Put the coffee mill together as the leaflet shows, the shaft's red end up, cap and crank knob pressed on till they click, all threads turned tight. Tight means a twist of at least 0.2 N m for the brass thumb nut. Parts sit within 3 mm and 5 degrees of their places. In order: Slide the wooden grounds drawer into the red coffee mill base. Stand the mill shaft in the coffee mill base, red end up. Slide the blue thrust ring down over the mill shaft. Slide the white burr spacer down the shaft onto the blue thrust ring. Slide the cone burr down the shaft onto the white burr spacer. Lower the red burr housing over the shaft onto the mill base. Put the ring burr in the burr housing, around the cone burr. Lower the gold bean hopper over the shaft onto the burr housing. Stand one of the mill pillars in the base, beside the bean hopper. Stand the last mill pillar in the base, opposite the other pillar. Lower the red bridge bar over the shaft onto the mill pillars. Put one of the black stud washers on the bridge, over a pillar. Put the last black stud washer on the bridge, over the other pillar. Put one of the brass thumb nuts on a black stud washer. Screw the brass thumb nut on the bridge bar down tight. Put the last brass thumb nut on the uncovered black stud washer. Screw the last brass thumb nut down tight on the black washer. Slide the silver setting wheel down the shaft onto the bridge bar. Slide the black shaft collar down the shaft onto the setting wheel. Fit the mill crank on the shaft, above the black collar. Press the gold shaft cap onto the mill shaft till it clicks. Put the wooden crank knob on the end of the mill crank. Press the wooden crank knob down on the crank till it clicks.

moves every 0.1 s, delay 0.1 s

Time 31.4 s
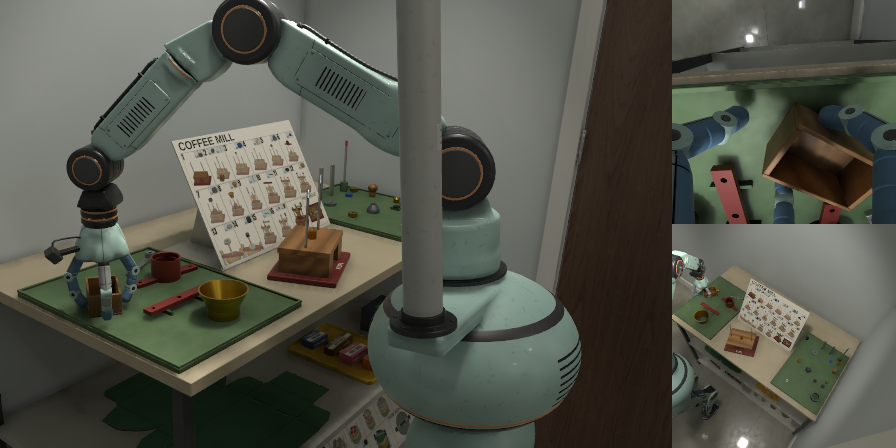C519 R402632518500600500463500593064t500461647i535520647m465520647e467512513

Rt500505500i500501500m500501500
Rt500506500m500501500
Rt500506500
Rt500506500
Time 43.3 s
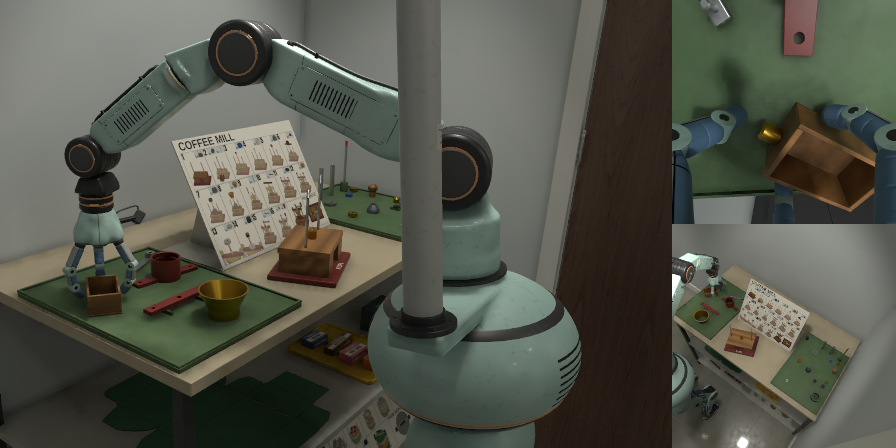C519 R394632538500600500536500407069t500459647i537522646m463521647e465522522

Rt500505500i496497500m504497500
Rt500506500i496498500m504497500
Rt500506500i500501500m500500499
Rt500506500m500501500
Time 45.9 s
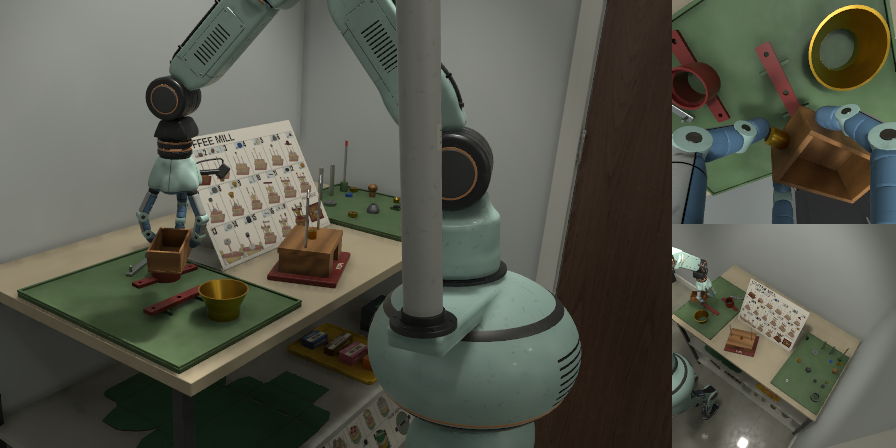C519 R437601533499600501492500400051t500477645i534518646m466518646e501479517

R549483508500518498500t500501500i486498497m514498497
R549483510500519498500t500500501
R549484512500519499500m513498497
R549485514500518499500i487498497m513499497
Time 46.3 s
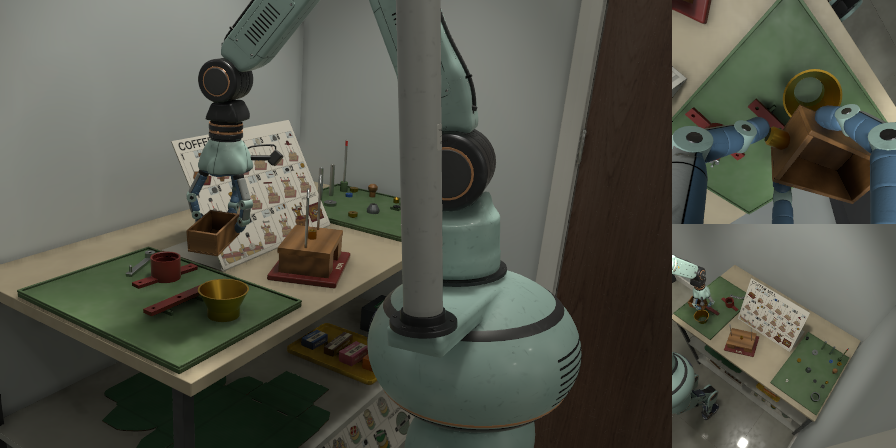C519 R459594536499600500464500407051t500477645i534518646m466518646e519470514

R550485516500519499500t500500499
R549486518500519499500
R548488520500519499500
R548490522500519499500t500503498i489496497m511495497
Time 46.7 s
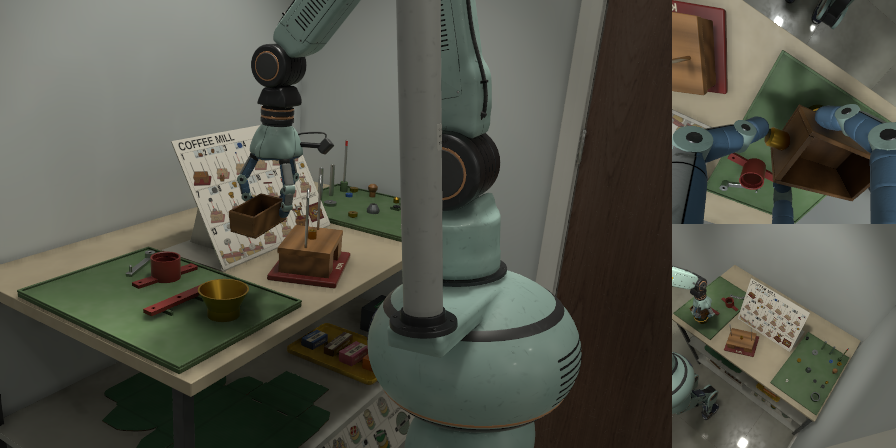C519 R481588544499600500440500420051t500477645i534518646m466518646e535466508

R547491525500519499500t500503499
R546493527500518498500
R545495528500518498500m511497498
R544499530500518499500
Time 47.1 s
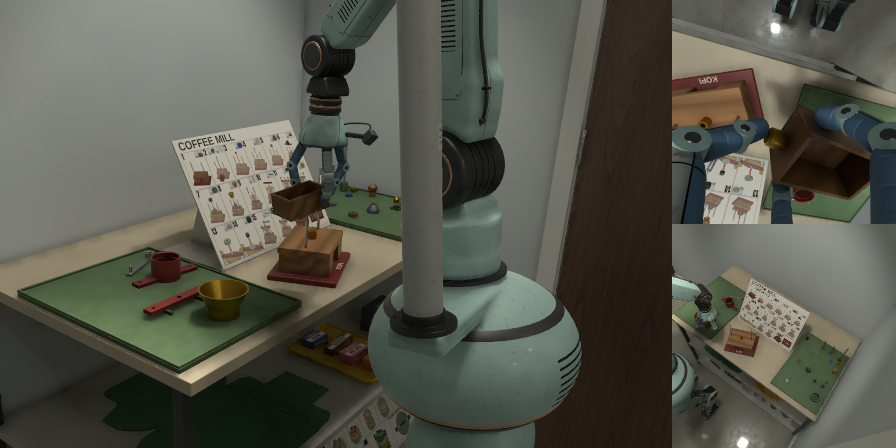C519 R501584554499600500420499440050t500477645i534517646m466516646e541465502

R543503533501519499500
R540509535501519498500m512498497
R538514535500519498500
R533522534500518499500
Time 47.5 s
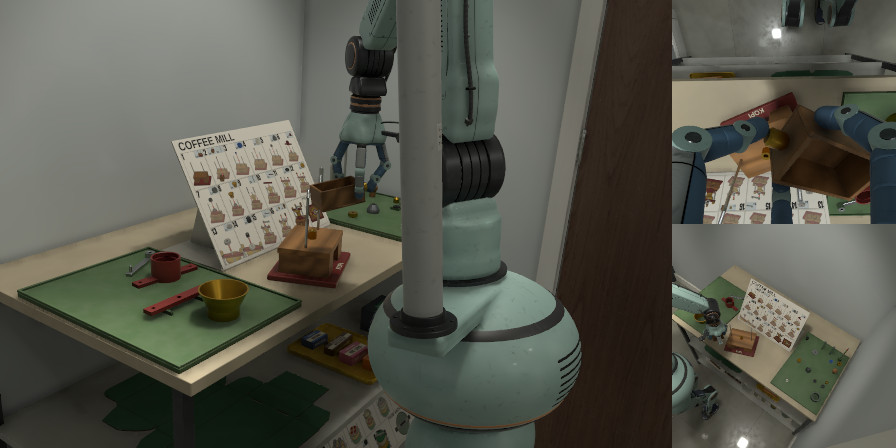C519 R519587568499600500406499465050t500477645i534517646m466517646e537466510

R529530533501518499500i489497498
R524538529501517499500
R517544524501515499500
R512548517501512499500
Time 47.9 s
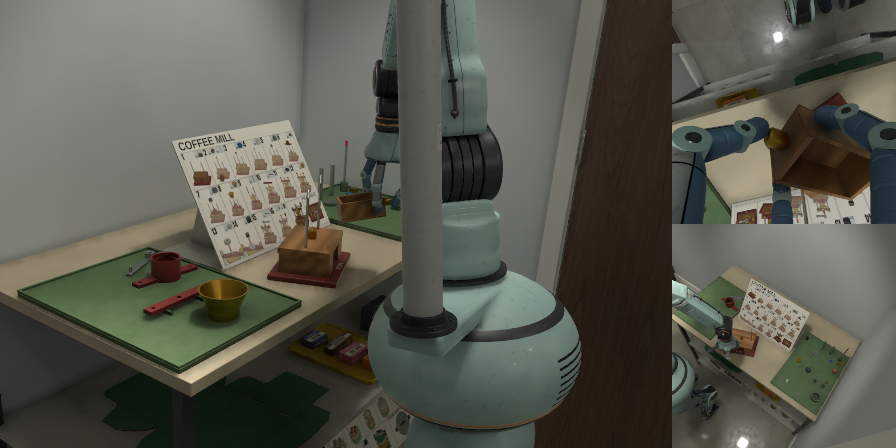C519 R532604583500600499400500493050t500477645i535517646m466517646e534472532

R508548512501509499500
R504544507501505500500
R502538504501503500500
R501528502
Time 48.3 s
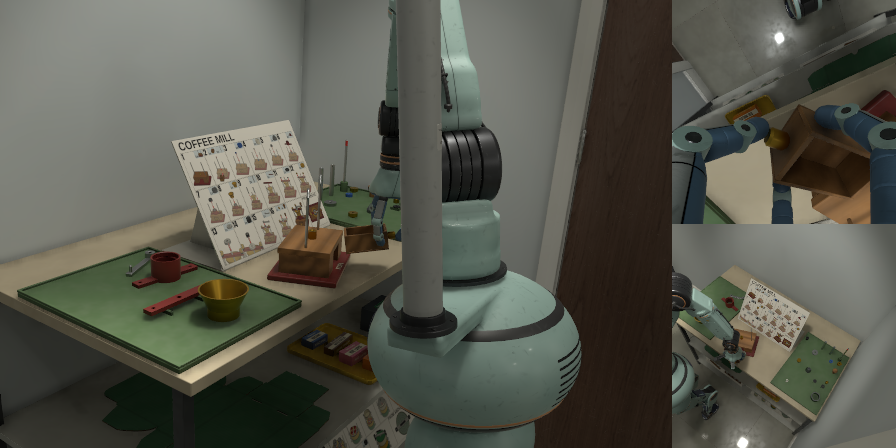C519 R534621586500600499400500502050t500477645i535517646m466517646e532481551

R501520500
R500510500m512498498
R500503500i488498498
hold
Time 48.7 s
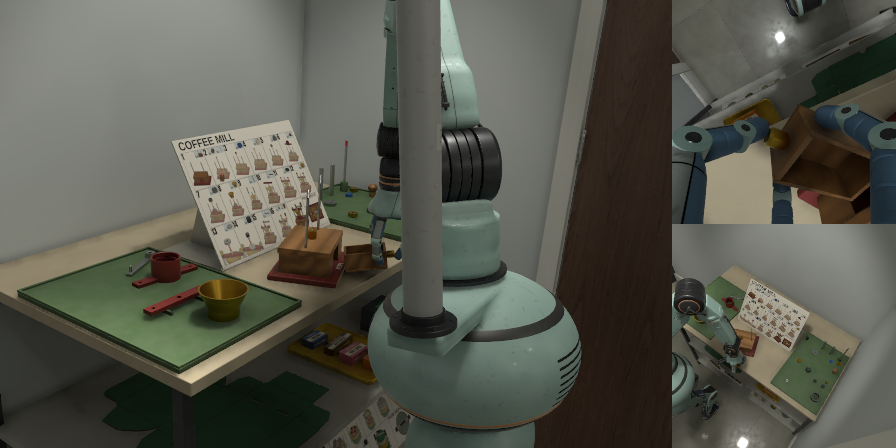C519 R534628587500600500400500502050t500477645i535517646m466517646e532485556

hold
R499502500i488497497
R497504501
R496504502
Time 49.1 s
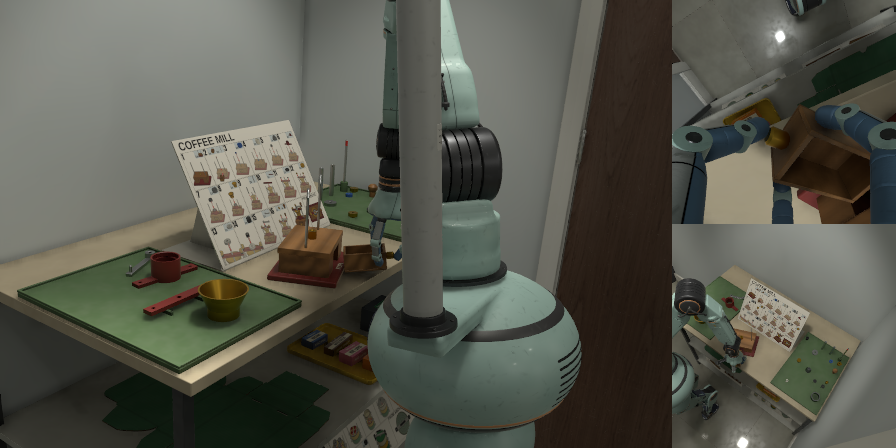C519 R534629587500600500400500502050t500477645i535517646m466517646e531486556

R497504502
R497505501m512498497
R497504501i488498497
R495502501
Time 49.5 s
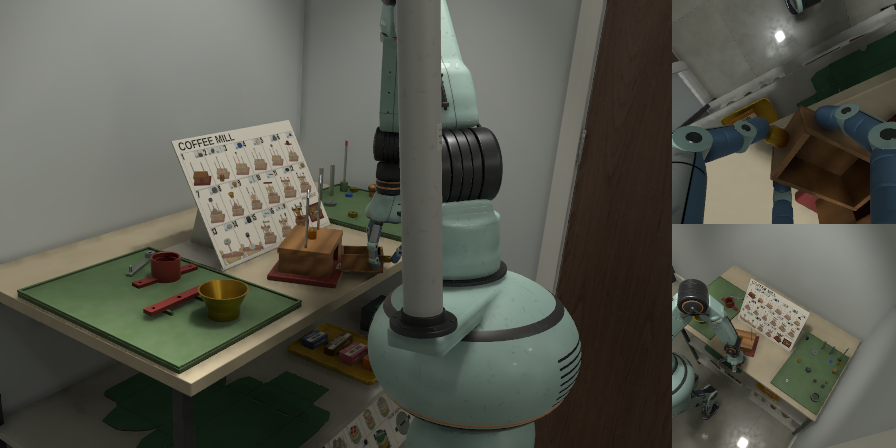C519 R532631587500600500400500503050t500477645i535517646m467517646e530487558

R494501501
R494501501
R494500502
R496500503
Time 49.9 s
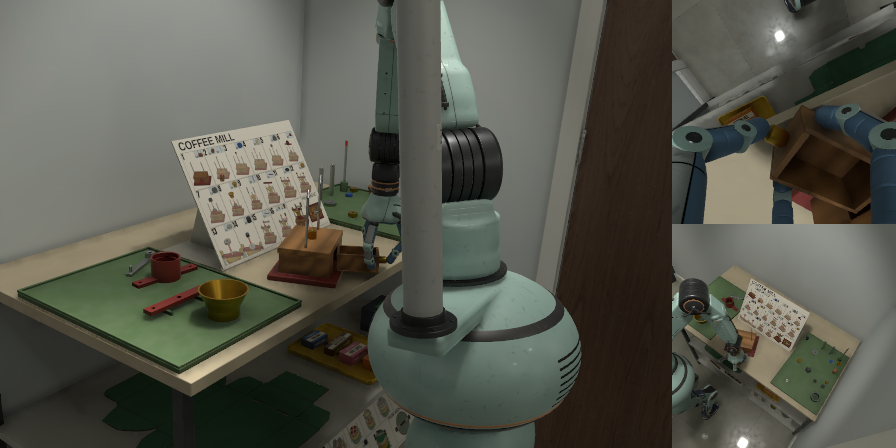C519 R530631588500600500400500502050t500477645i535517646m467517646e529488558

R497500504
R498500504
R498500504
R496500503i487498497
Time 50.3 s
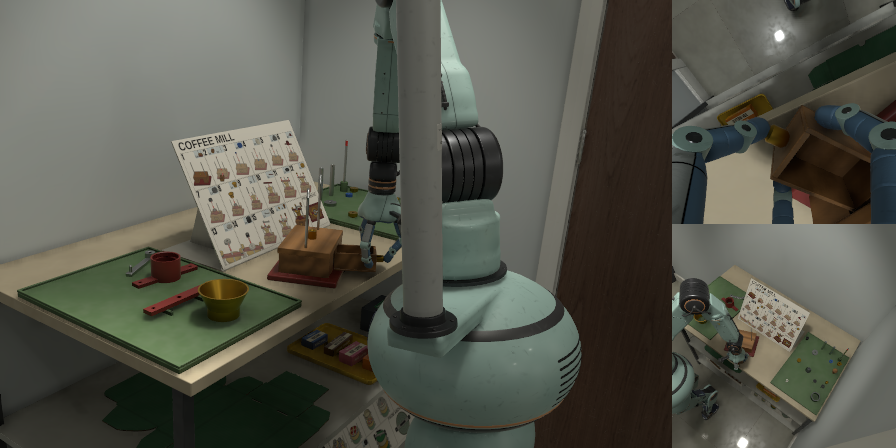C519 R529631590500600500400500502050t500478645i535517646m467518646e528488558

R494500501500501500500i487499498
R492500496500505500500i487500498
R491500493500509500500m511496498
R489500492500511500500i486499497
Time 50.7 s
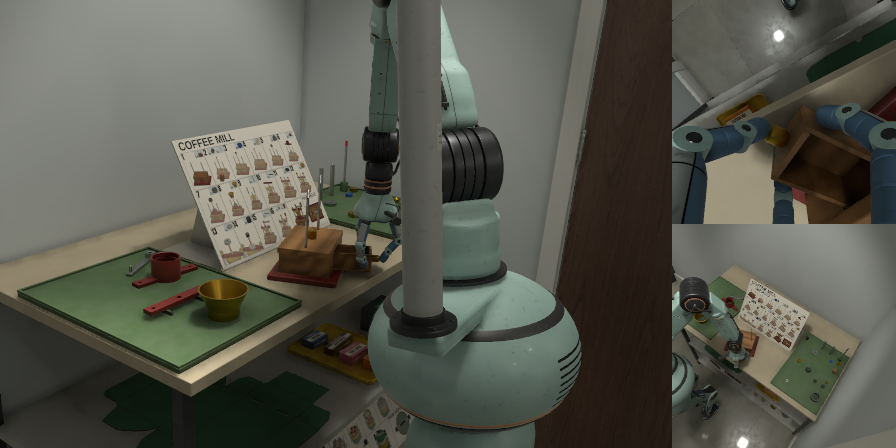C519 R525631588500600500400500509050t500478645i535518646m467518646e526488557

R488500493500511500500
R488500496500507500500m512497497
R488500500
R490500501
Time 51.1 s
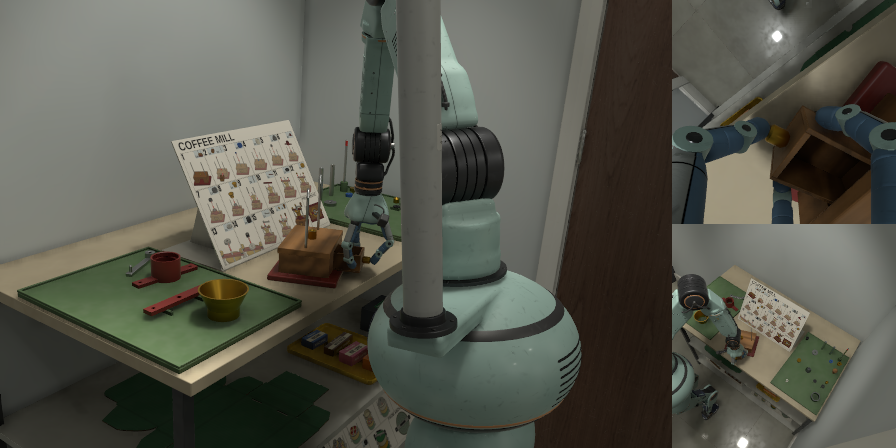C519 R520631587500600500402500520050t500478645i534518646m466517646e523488556

R493500501
R497500501m513498497
hold
hold
Rt500501500i493499499m506499499
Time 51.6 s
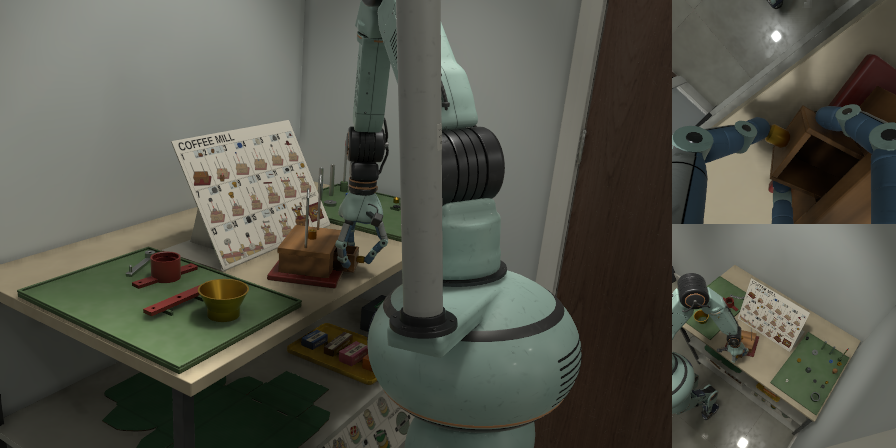C519 R518631587500600500402500520051t500478645i534519646m466517646e522488556

Rt500499500i499500500m500499500
Rt500498500i502501500m498501500
Rt500496500i504502500m497502500
Rt500483501i509506500m492506500
Rt500479501i511507500m490508500
Rt500483501i505504500m495505500
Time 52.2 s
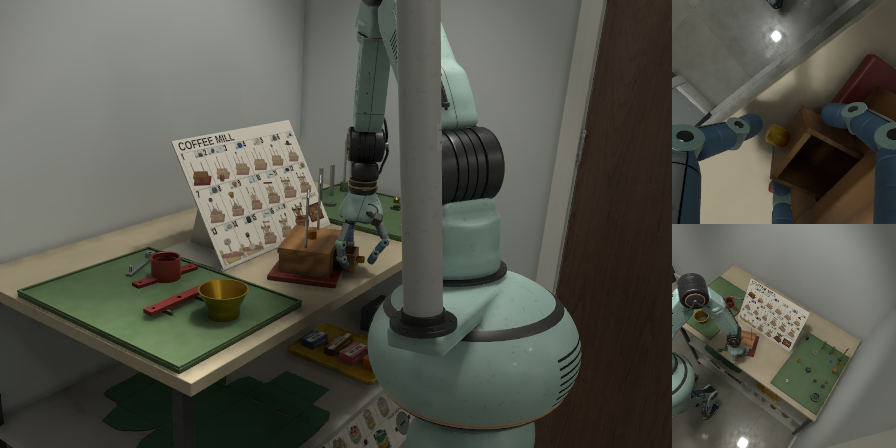C519 R518631587500600500402500520073t500462646i543523646m458522646e523488556

Rt500491501i499500500m501501500
Ri496499500
hold
R504500500
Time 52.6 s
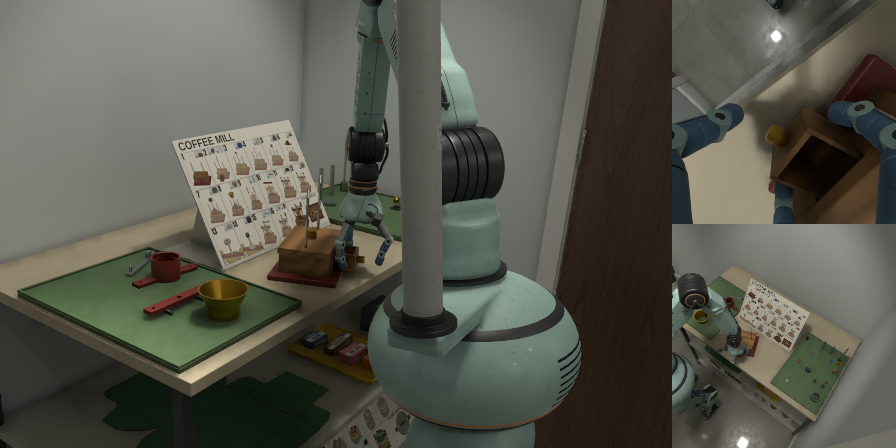C519 R518631587500600500402500520079t500454647i542524646m459523646e523488556

R511500498
R519500496
R524500495
R524500495
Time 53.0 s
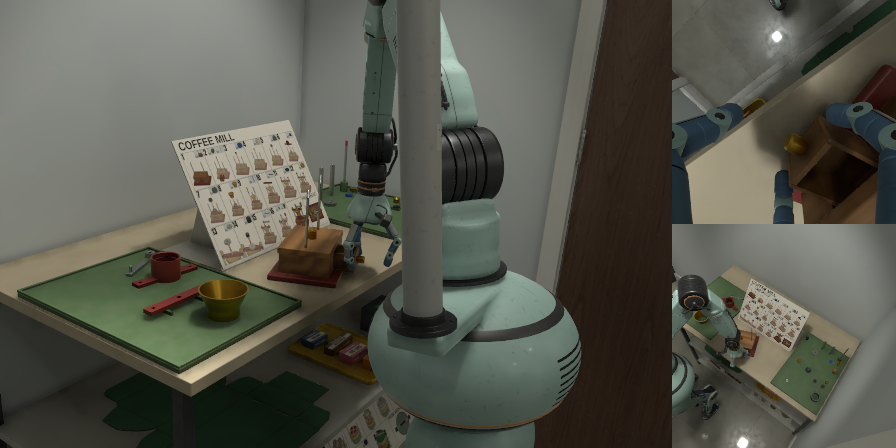C519 R526631585500600500402500520079t500453647i541524646m459523646e526487557

R518500497
R511500498
hold
hold
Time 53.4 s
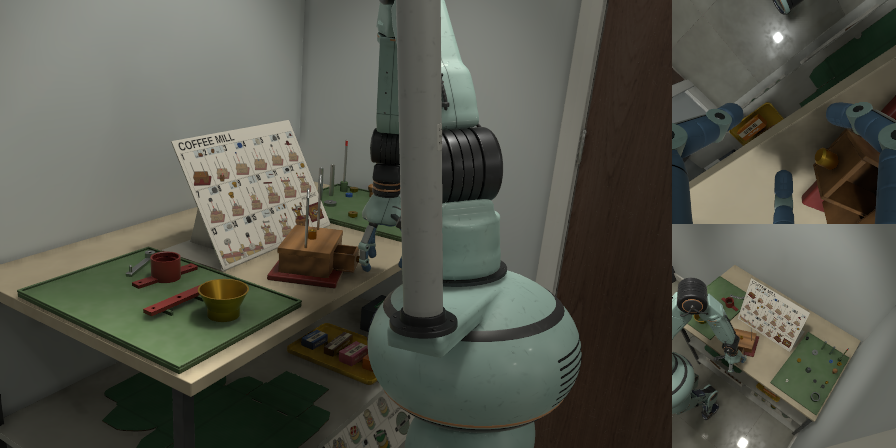C519 R531631584500600500402500520079t500453647i541524646m459523647e529487557

hold
R500500500500500501500t500505500i496497500m504498500
R500500500501500502500
R500500500501500503500t500505500i496497500m504498500
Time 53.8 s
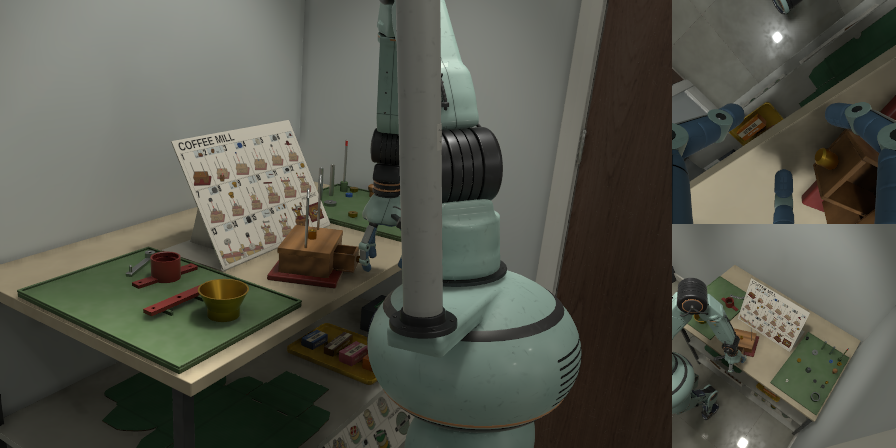C519 R531631585498600501402498520072t500457647i539522646m461522647e530486557

R499500500501500503500t500505500i496498500m504498500
R499501500500500503500t500505500i496498500m504498500
R499500500500500503500t500505500i496498500m504498500
R499500501501500503500t500505500i496498500m504498500
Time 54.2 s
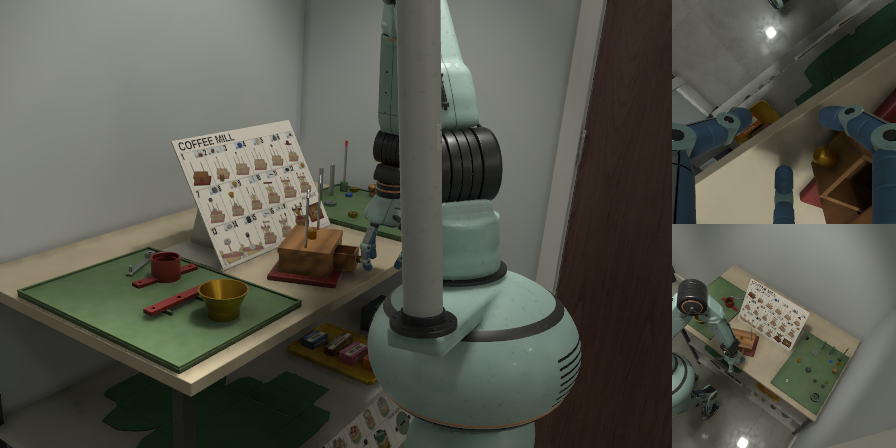C519 R530631585494600501402494520062t500463647i534520646m466520647e531486557

R499500500501500503500t500505500i496498500m504497500
R499500500500500503500t500505500i496498500m504497500
R499500501500500503500t500505500i496498500m504497500
R499500501501500503500t500505500i496498500m504498500
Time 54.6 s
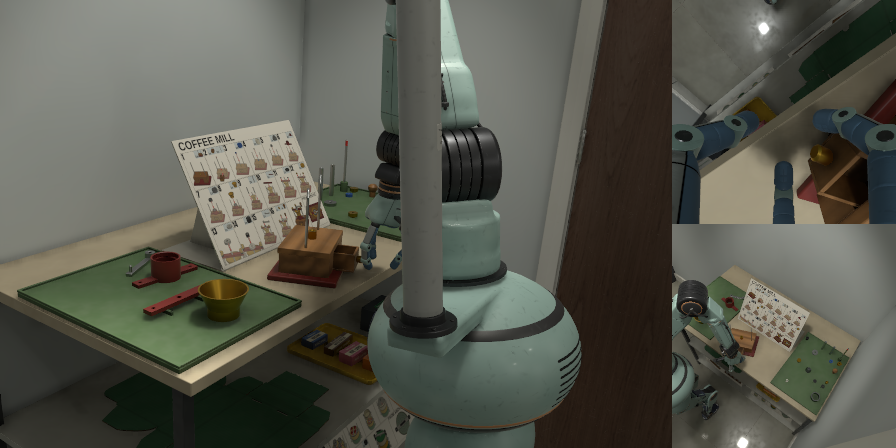C519 R530631585489599502403489519051t500469647i530517646m470517647e532487558

R499500500501500503500t500505500i496498500m504498500
R499500500501500503500t500505500i496498500m504498500
R500500500500500503500t500505500i496497500m504498500
R500500500500500503500t500505500i496497500m504498500
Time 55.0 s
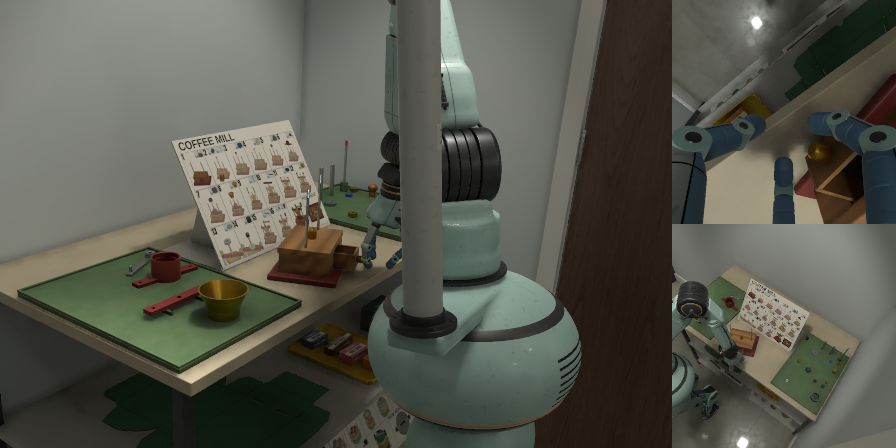C519 R529631585485599503403484519040t500475647i525515646m475514647e534487558

R499501500501500503500t500505500i496498500m504498500
R499501500501500503500t500505500i496498500m504498500
R499500500500500503500t500505500i496498500m504498500
R499500499500500503500t500505500i496498500m504498500
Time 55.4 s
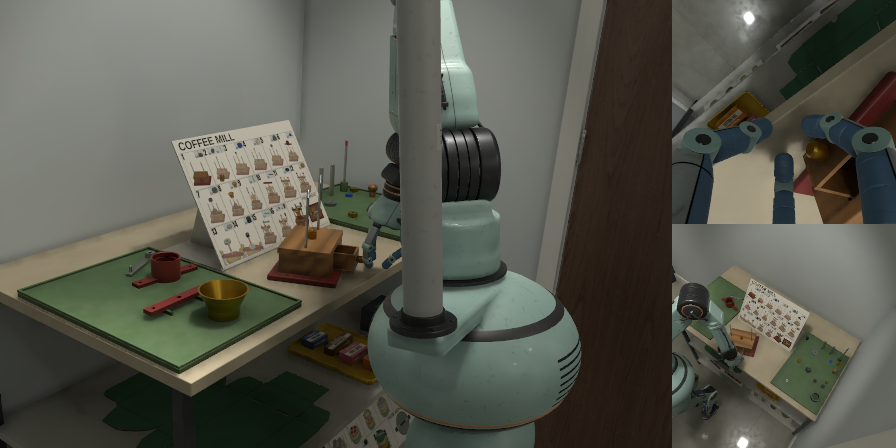C519 R529631585480598504404480519029t500482647i521512646m479512647e535487559

R499500500501500503500t500505500i496498500m504497500
R499500500501499503500t500505500i496498500m504497500
R498500500500500503500t500505500i496497500m504497500
R498501500500500504500t500505500i496497500m505498500
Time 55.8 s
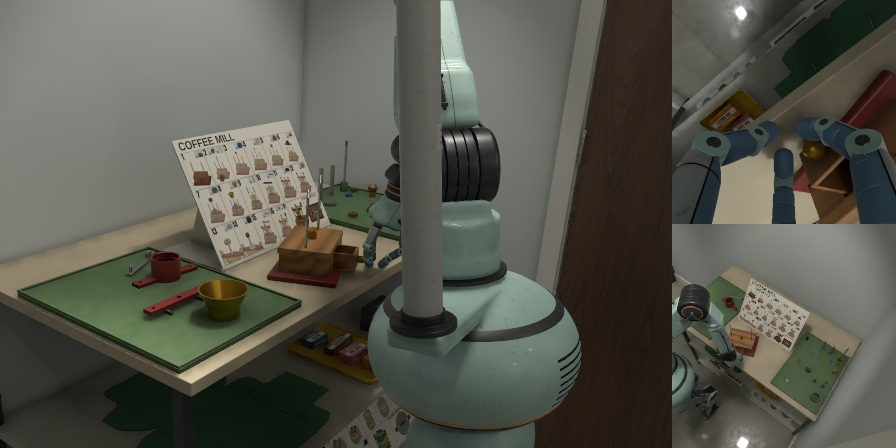C519 R528631585476597505405475519017t500488647i516510647m484509647e536487560

R496501501501500504500t500505500i496497500m505498500
R492500502501500503500t500505500i496498500m505498500
R487499502t500505500i496498500m505497500
R484500503500500501500i495498500m505497500
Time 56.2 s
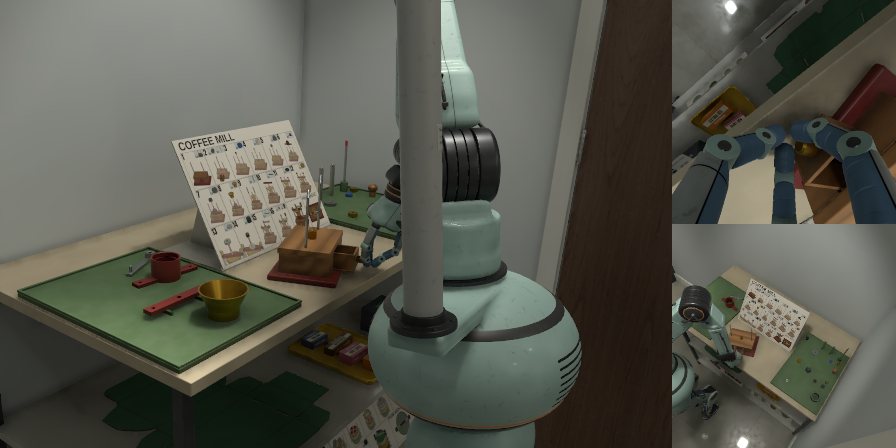C519 R524631586472596506406471518006t500494647i512507647m489506647e536488560

R482500503i495497500m505497500
R481500504i495497500m506497500
R482500504i495497499m506497499
R486500503t500503498i497498498m504497497
